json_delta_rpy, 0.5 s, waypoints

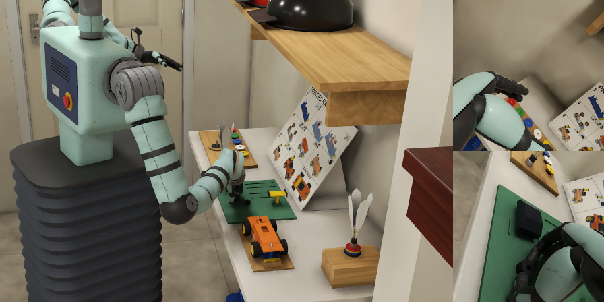R 375 -177 806, 0 0 -100, 81 59 0, 8, tips 14 23 90, 15 51 92, 5 37 62. L 428 298 1105, 35 -90 -25, -84 -42 34, 81, tips 13 10 103, 18 -89 104, 3 -89 105. Base. Camera -619 -1516 1747, 53 74 -42, 82 -57 3

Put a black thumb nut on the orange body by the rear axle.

{"right": {"position": {"x": -12.5, "y": -47.6, "z": 34.2}, "rotation": {"roll": 0.6, "pitch": 0.0, "yaw": -9.0}, "grip": 0.00, "thumb": {"thumb_x": 1.0, "thumb_y": 6.9, "thumb_z": -2.4}, "index": {"index_x": 1.2, "index_y": -6.3, "index_z": -2.7}, "middle": {"middle_x": 0.1, "middle_y": 0.1, "middle_z": -5.8}}, "left": {"position": {"x": 0.1, "y": -0.2, "z": 0.0}, "rotation": {"roll": 0.1, "pitch": 0.0, "yaw": 0.0}}}
